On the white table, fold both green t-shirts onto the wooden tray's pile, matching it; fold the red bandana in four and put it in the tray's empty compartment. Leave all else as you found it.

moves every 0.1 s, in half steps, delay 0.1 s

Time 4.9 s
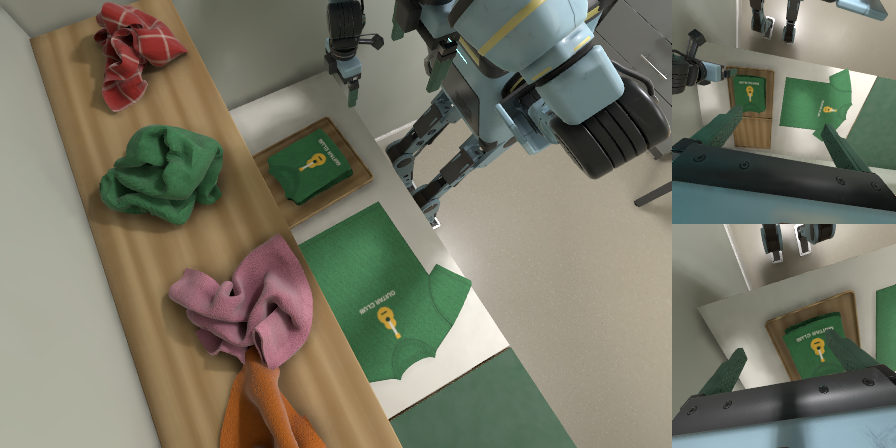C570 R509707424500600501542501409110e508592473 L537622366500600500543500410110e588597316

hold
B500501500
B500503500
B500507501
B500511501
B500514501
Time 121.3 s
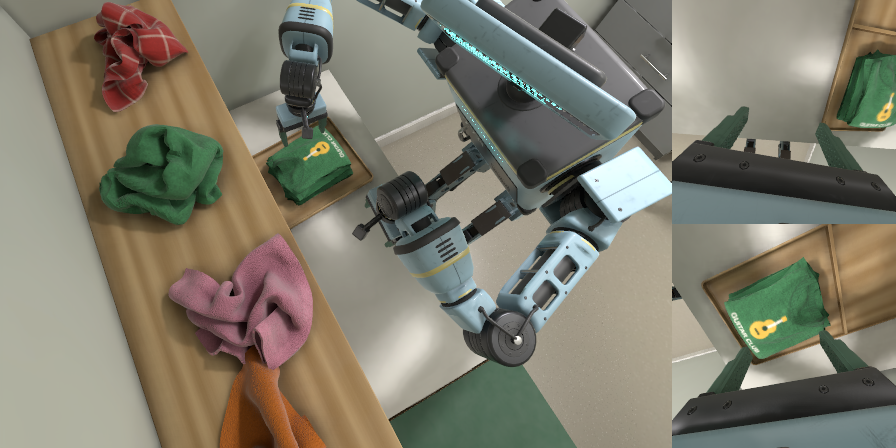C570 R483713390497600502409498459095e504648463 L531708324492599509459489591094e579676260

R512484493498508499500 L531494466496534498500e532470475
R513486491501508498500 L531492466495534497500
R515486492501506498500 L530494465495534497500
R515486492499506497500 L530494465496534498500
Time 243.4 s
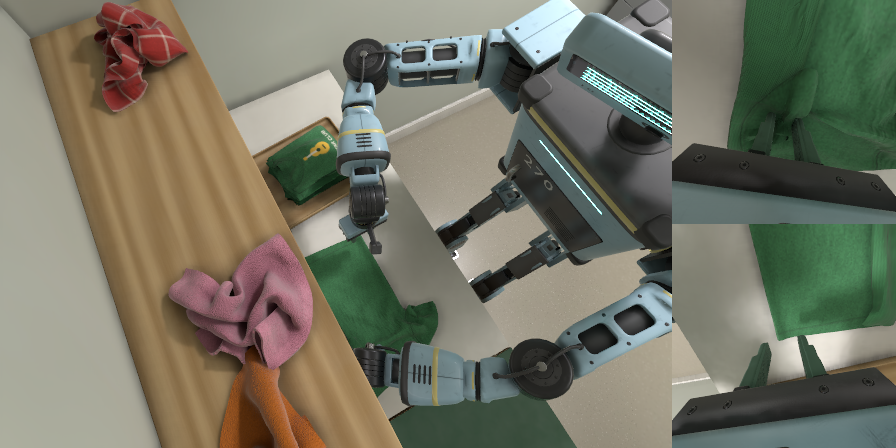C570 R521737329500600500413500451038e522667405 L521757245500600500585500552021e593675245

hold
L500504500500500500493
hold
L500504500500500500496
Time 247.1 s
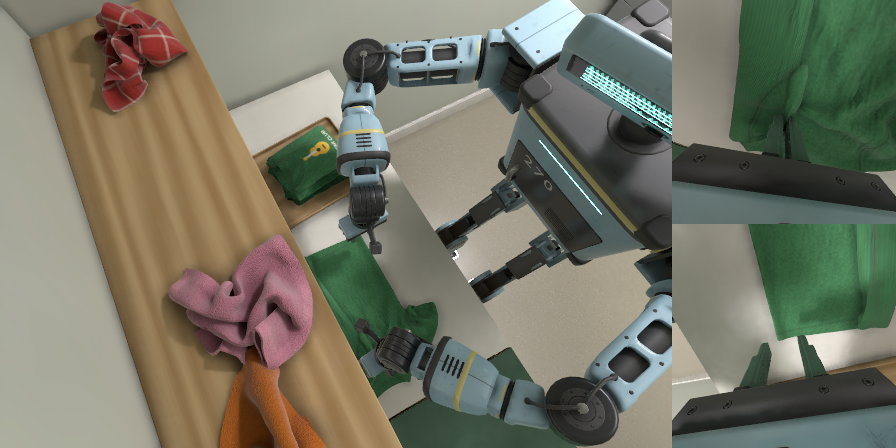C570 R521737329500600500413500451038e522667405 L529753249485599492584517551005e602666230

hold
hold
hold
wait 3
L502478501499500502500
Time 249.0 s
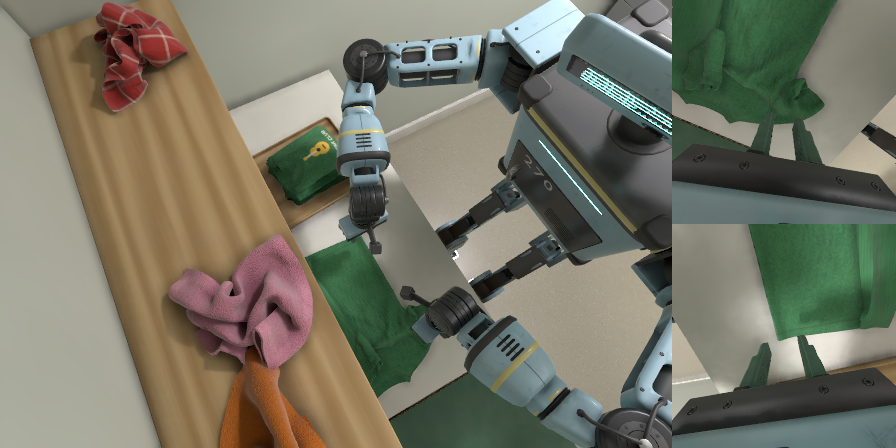C570 R521737329500600500413500451038e522667405 L560735271497600498573504568026e611653220

L536514526503496495500
L519508511
L507504503
hold
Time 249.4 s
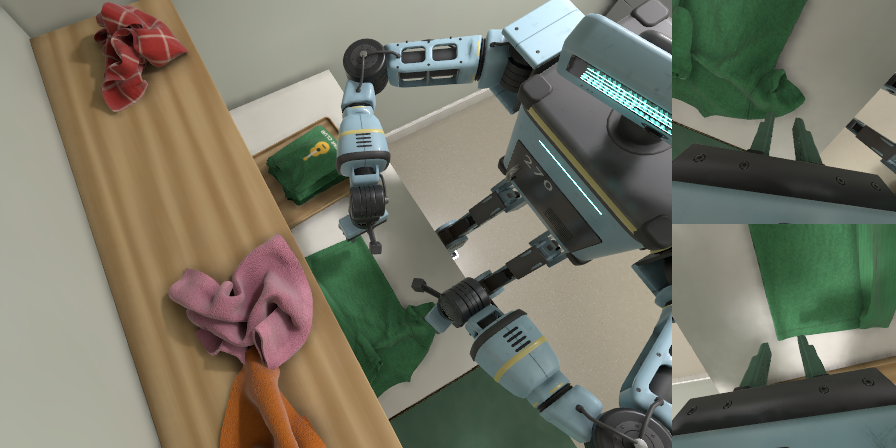C570 R521737329500600500413500451038e522667405 L567737276500600499571501570026e611655219

hold
R498514504500500500495 L501514503500500500509
R497532505 L502528505
R498548508 L503544508
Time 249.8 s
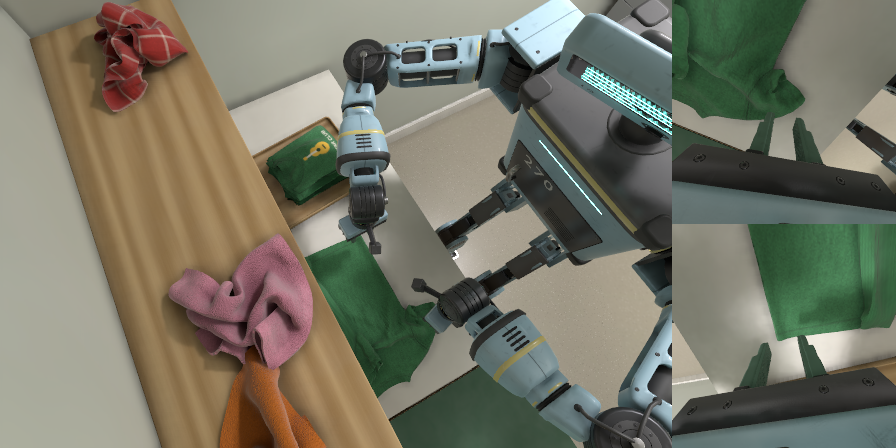C570 R521739329500600500413500451033e522668405 L568740276500600499571501570034e611656219

R496554509 L504550511502500501500
R497560512 L504554511
R497558512 L505554509
R498546508 L505544509e492522512
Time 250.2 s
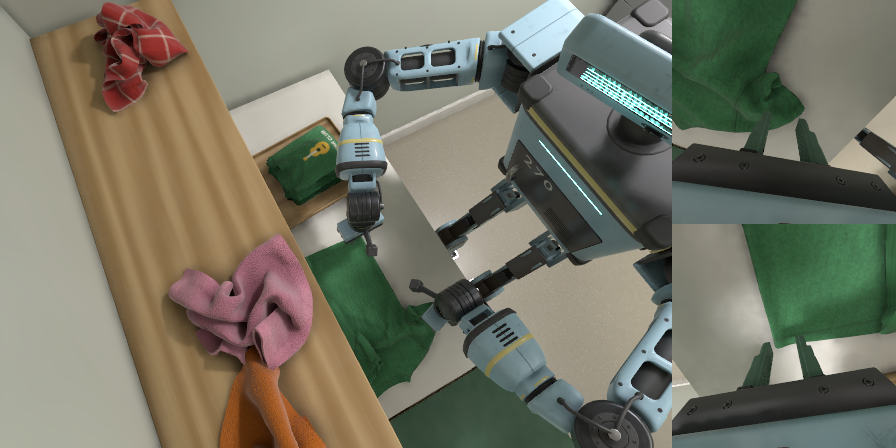C570 R520750331500600500413500451033e523673405 L568750278500600500571500570035e610662221

R497530505 L502528505
R498514504 L501514503
L502506501
hold
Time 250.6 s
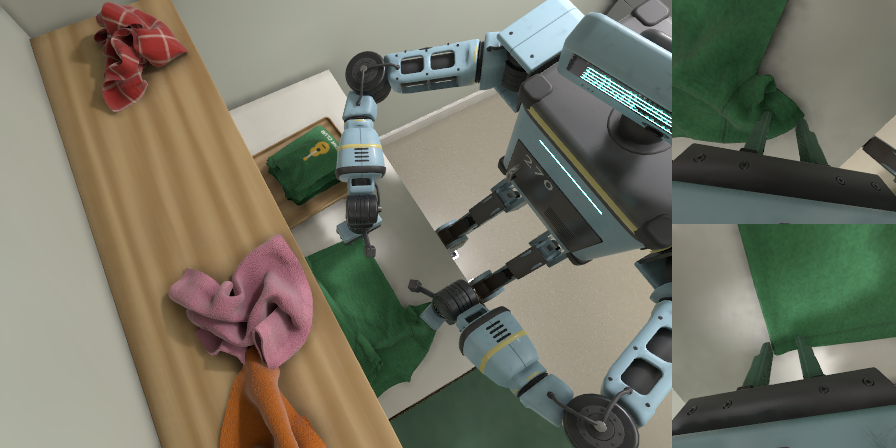C570 R520756332500600500413500451033e524676405 L569756279500600500571500570035e609666223

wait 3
R501500498
hold
L500500500501500498500
hold
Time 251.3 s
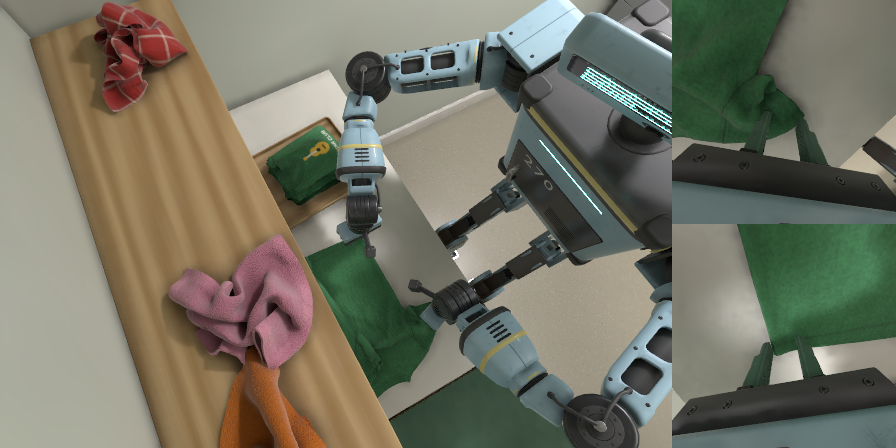C570 R520756332500600500413500451033e524676405 L569756279500600500572500570035e609666223

hold
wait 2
R500502500 L500502500
R500506500 L500504500
R500508500 L500506500
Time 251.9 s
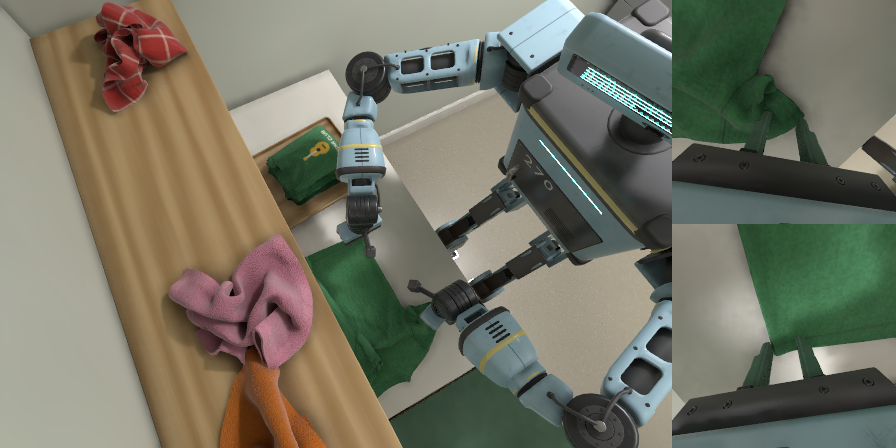C570 R520756332500600500413500451033e524676405 L569756279500600500571500570035e609666223

R498506499 L500506500
R498506499 L500506500
R500506500 L500506500
R502506501 L500506500
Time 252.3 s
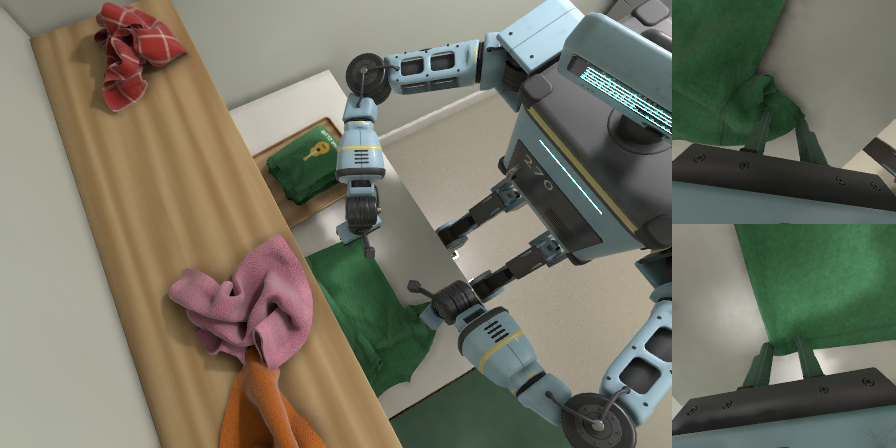C570 R520758332500600500413500451033e525677405 L569757279500600500571500570035e608667223

R500506500 L500504500
hold
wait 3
R500502500 L500502500
R500504500 L500504500
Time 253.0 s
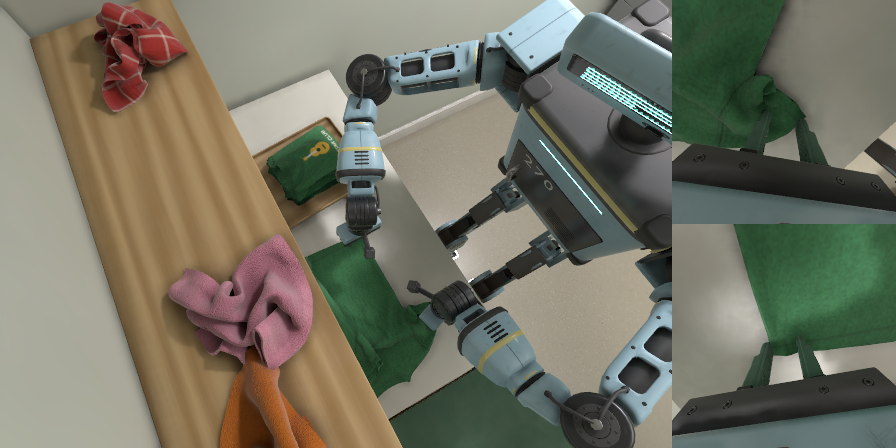C570 R520759332500600500413500451033e525677405 L569758279500600500572500570035e608668224

L500506500
R500506500 L500506500
L500506500
hold
hold
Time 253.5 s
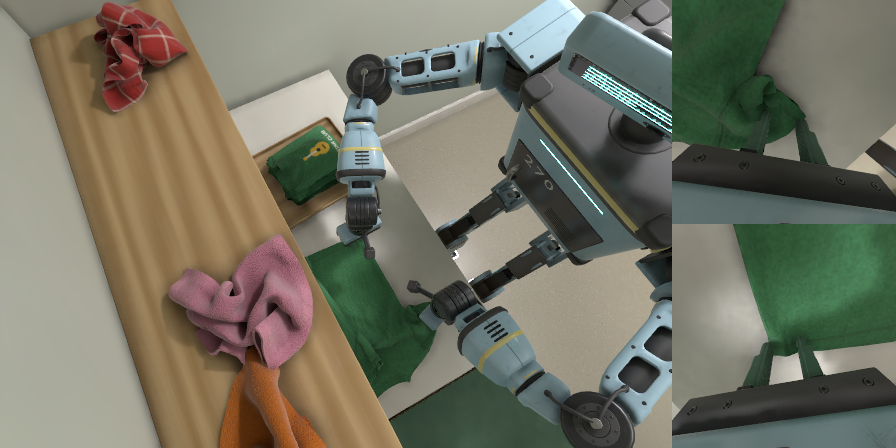C570 R520759332500600500413500451033e525678405 L569758279500600500572500570035e608668224

hold
R500506500501500498491 L500506500500500500491
hold
R502506501501500498491 L502504501503500499491
L502504501
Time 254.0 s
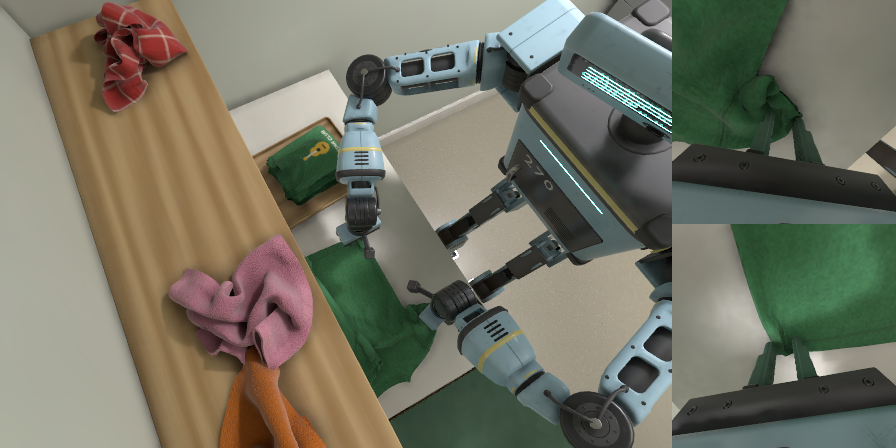C570 R520759332500600500413500451018e525678404 L569758279499600499571501570020e608668224

R502506501500500500493 L502504501501500498492
hold
R502506501501500498496 L500506500500500500495
hold
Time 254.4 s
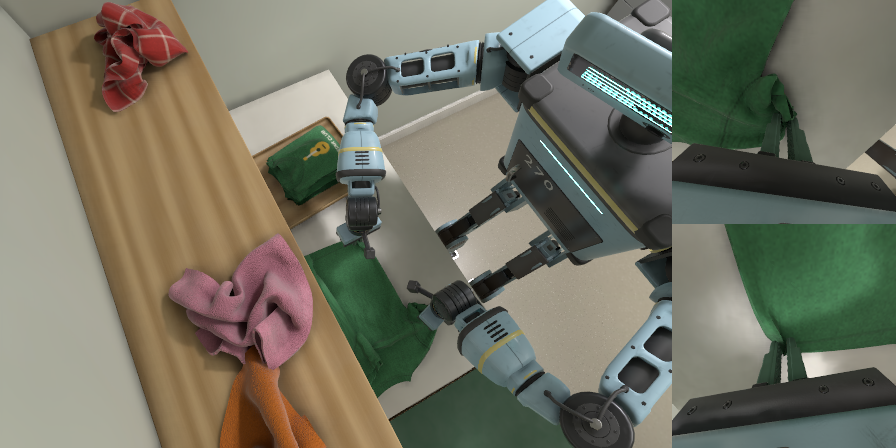C570 R520759332499600500413499451004e525678405 L569758279500600500571500570005e608668224

R502506501501500498497 L502506501501500498497
hold
L502504501
hold
L500506500
hold
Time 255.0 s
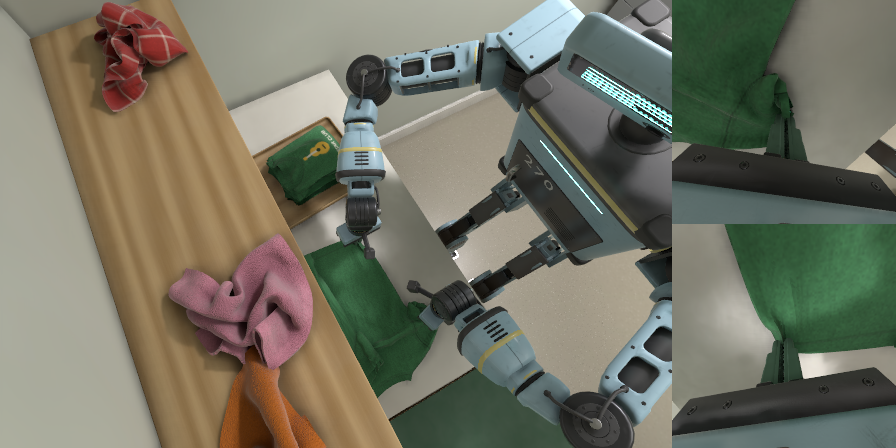C570 R520759332500600500413500451003e525678404 L569758279500600500571500570003e608668224

hold
R501508503
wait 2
R500500504500498500500 L505498504500498500500
R501492507501496498500 L507490508500496500500
R498490510503494499500 L512488517502494501500
R497490512502492501500 L515492525500492500500
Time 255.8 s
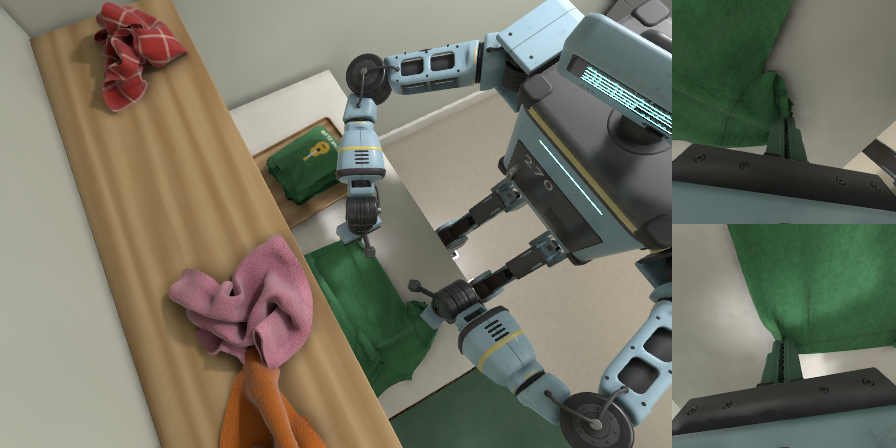C570 R520758333500600500414500450003e525677405 L569758280500600500570500571003e608668224

R497496512500490500500 L518498528500490500500
R495498511500488500500 L517498530500488500500
R496500509500488500500 L518498533501488498500
R498498510500488500500 L517500530500488500500
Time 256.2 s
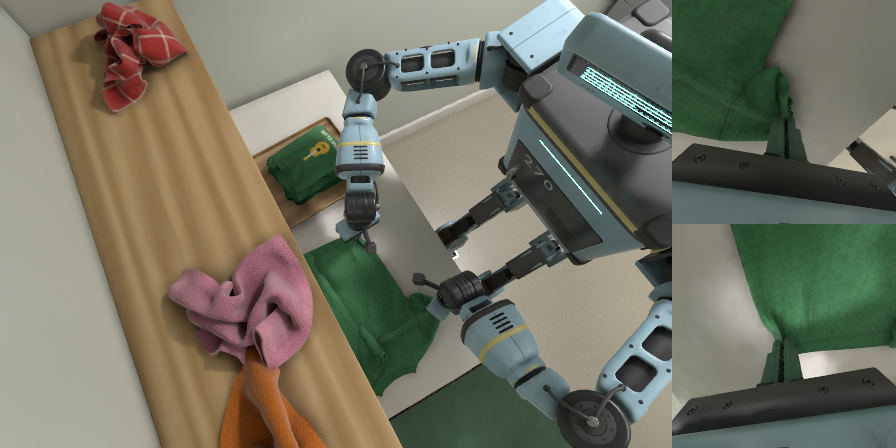C570 R519757335500600501417501444003e525676407 L573756285499600500565500576003e608669225

R498500510500488500500 L517500530500488500500
R498500508500488500500 L517500530500488500500
R499500506500488500500 L517500530500490500500
R501500507500490500500 L519500531501490498500
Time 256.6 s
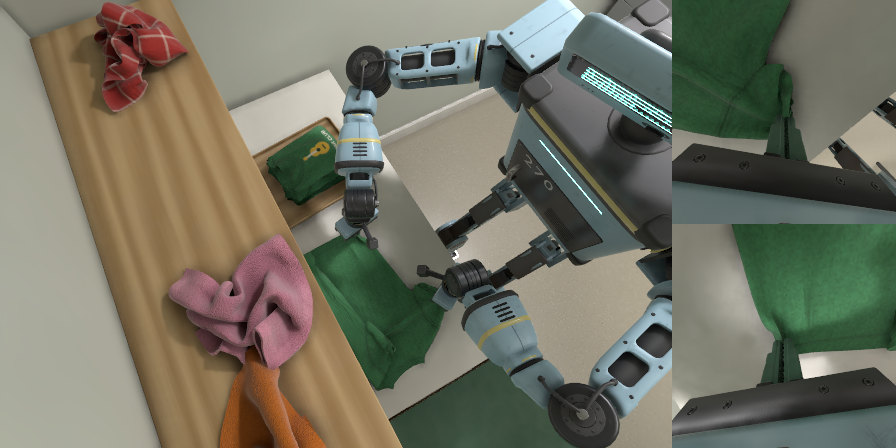C570 R519757337500600501423500437003e525675409 L576756292499600500558500581003e606671227

R502502510500490500500 L519500531501490498500
R502502510500490500500 L517500530500490500500
R504500511500490500500 L519502529500490500500e488508516
R505500509500490500500 L519502529500490500500
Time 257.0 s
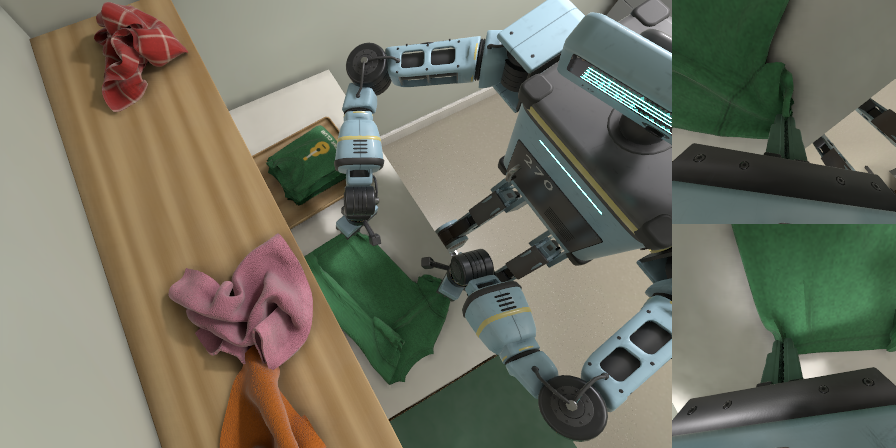C570 R519757339500600501428500431003e525675410 L580756298500600500552500585003e604674230

R506500510500490500500 L519500529500490500500
R507500508500490500500 L518500528500490500500
R506500507500494500500 L514500522500492500500
R505502504500496500500 L510500516
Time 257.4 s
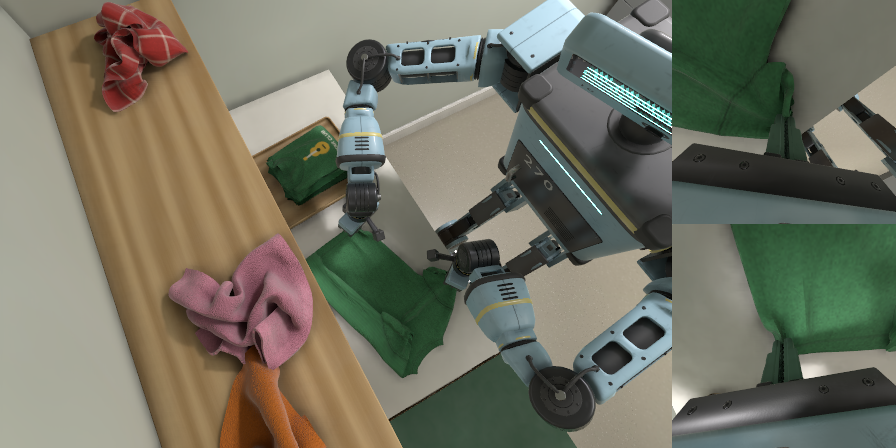C570 R520756341500600500433500426003e525674412 L584756305499600500546500589003e602676234

hold
L501500503
hold
hold
hold
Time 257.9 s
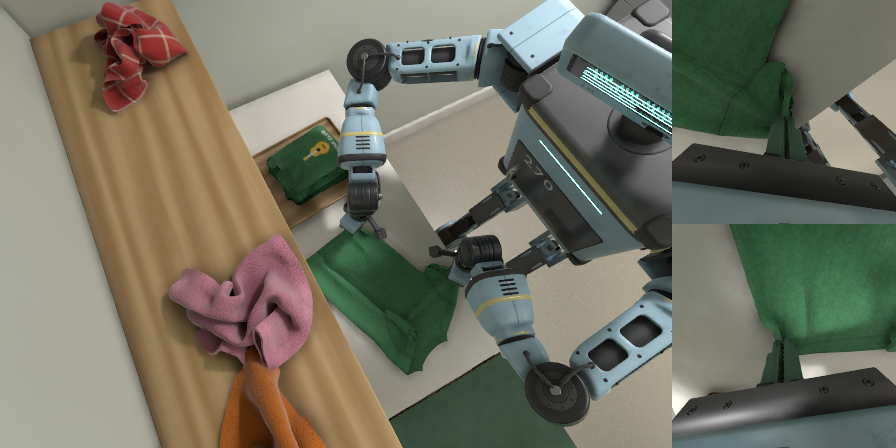C570 R521757341500600500434500425003e525674413 L585756307499600500544500590003e601677235

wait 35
R498496499501500498500 L499488497502502496500
R498492499504500495500 L495472496504504495500
R497488496507500494500 L489460490507506494500
R496486494508500493500 L486456487508508493500
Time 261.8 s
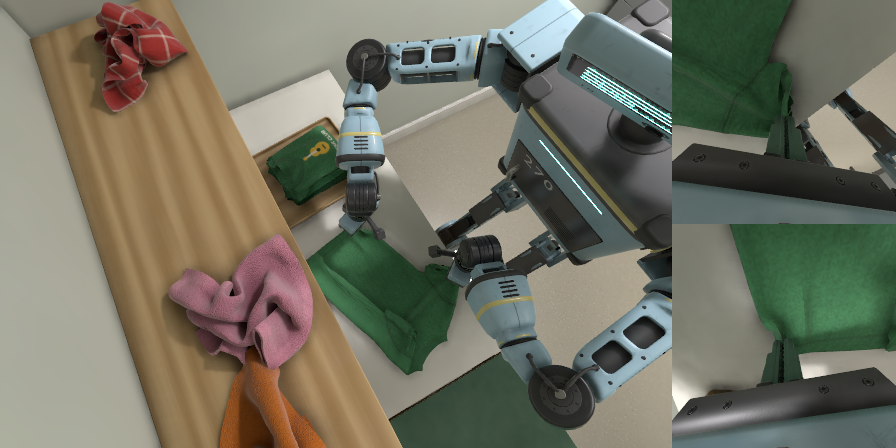C570 R520756341501600502434502425003e525674412 L585753306501600502546498589003e601675234

R493486492508500493500 L483454483508510493500
R493486492508502493500 L481456480508510493500
R493488492509502491500 L478460476511510492500
R492488489509500491500 L475464473511512492500
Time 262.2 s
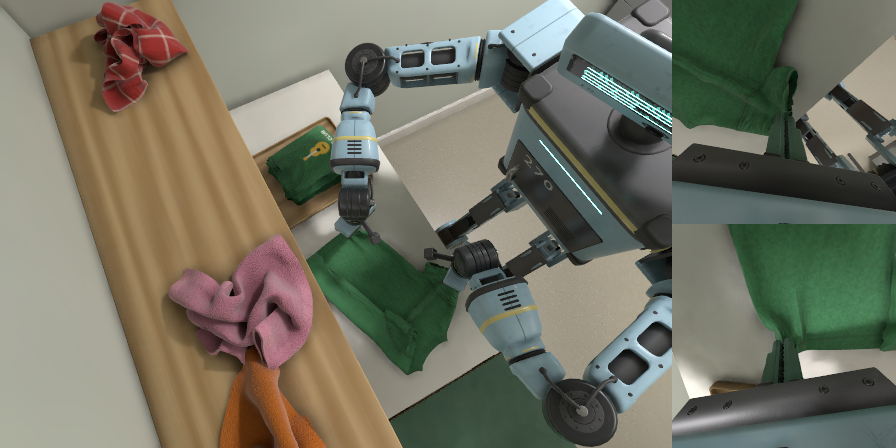C570 R519753339508599508434511426003e524673408 L581743302508599508552489585003e603669229

R490490489511500492500 L472470471511512492500e511476481
R488490488511502492500 L471474469510510494500e512478484
R488492488508502493500 L469476468510510494500
R488490488508500493500 L466478464509510495500
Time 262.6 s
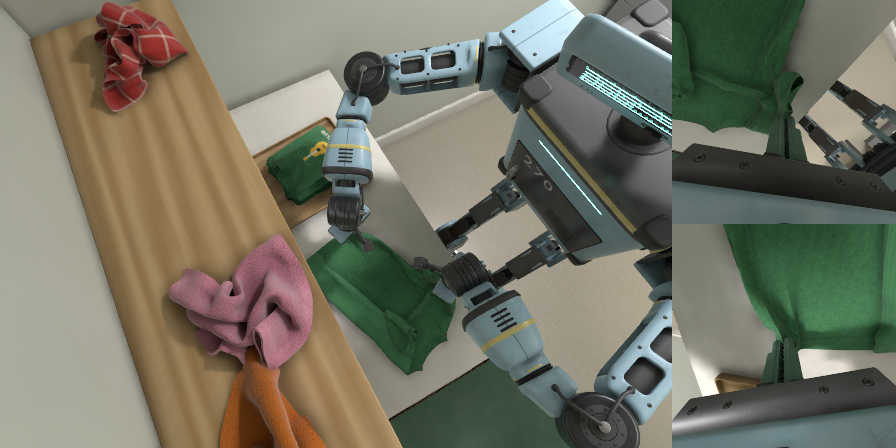C570 R517750337514598515434521428003e523673402 L575736296514598515558480579003e606664225

R490494489508500493500 L466484464509510495500
R489494486508500493500 L467486462509510495500
R488496488508500493500 L467490462509510495500
R488498488508502493500 L466496464511512494500
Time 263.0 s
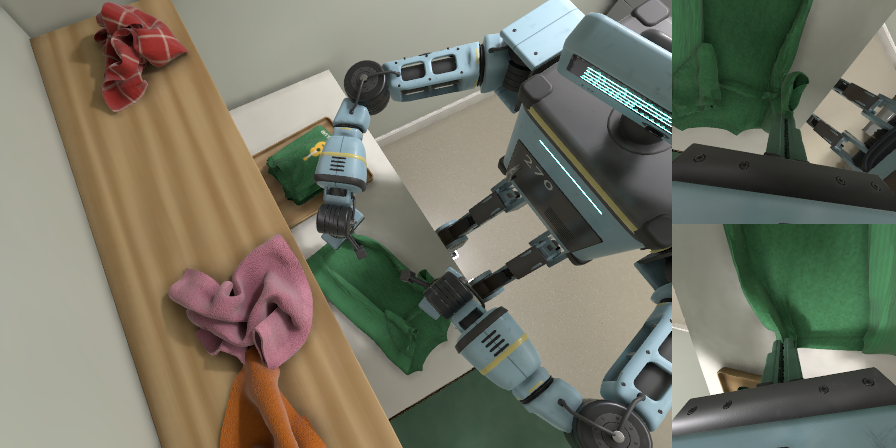C570 R514749334520596521435528429003e523672395 L568733288519596520563472573003e608663223

R488500488507502494500 L466502464511512494500
R490502489507500494500 L466508464511510496500
R490504489507498494500 L467514467511510496500
R490506489507500494500 L469520468511510496500
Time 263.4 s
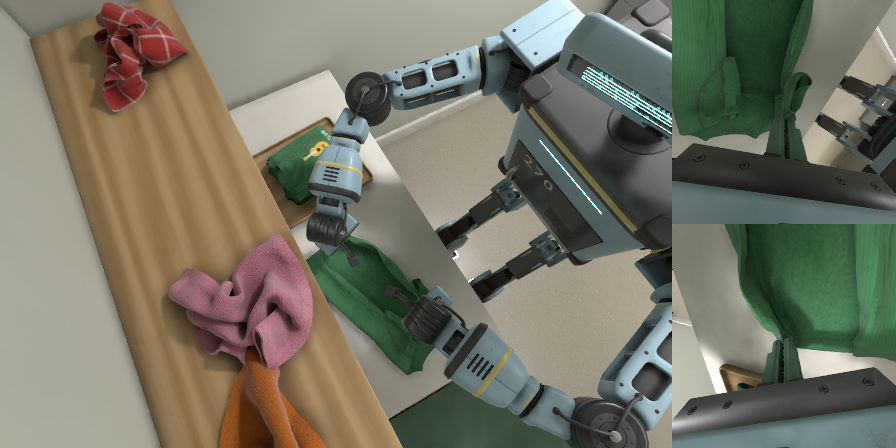C570 R512749332524594525436535431003e523673388 L560733280525593526567464565003e609665223

R490506489507500494500 L469522468511510496500
R492506489507500494500 L470526466511510496500
R492508489507500494500 L469528468511510496500
R491508491507500494500 L471532469511510496500
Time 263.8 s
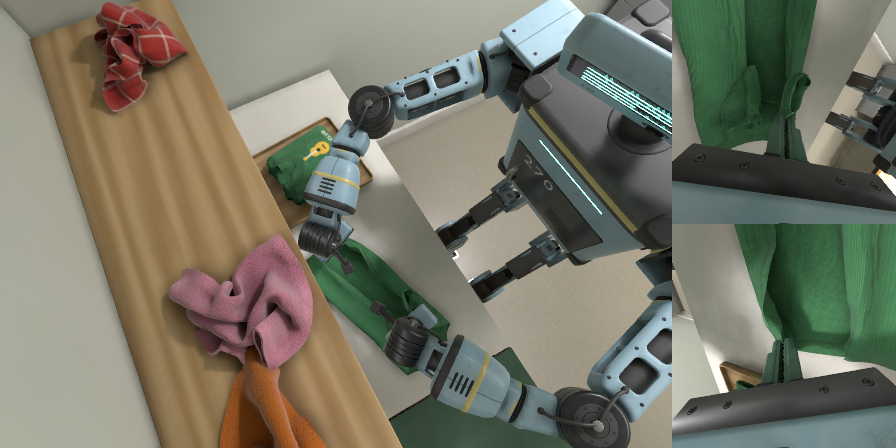C570 R510750329528591530438541433003e525675380 L554738273530590532570456556003e606669226

R491508491505500494500 L473534472510510498500
R491510491505500494500 L476536476512510499500
R492510489506498496500 L478540476512510499500
R493510492506498496500 L481542480509510500500
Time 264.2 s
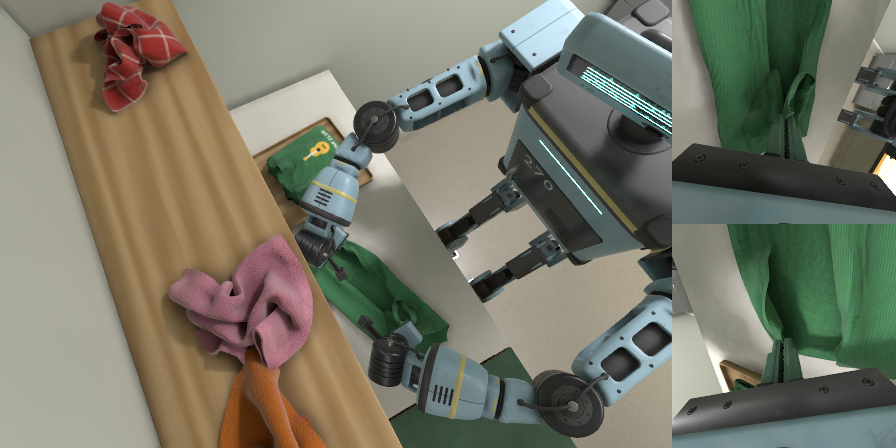C570 R508752327533588534440547435003e528677372 L548746267535586537573450547003e602675233

R495508496504500495500 L487534485507508499500
R497506496 L491524491
L495512496502502501500
R500500500
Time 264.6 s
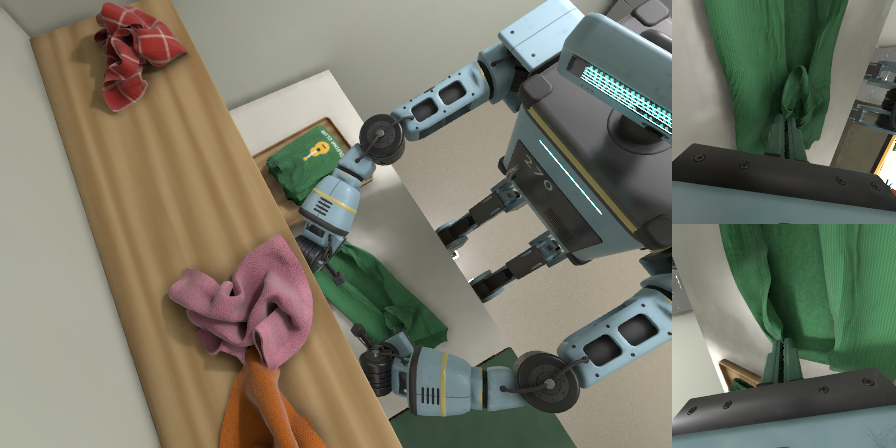C570 R507753326534587536441550436003e531678364 L545752264537584540575448541003e598680241

hold
hold
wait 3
L497500496501500498500
L494500493
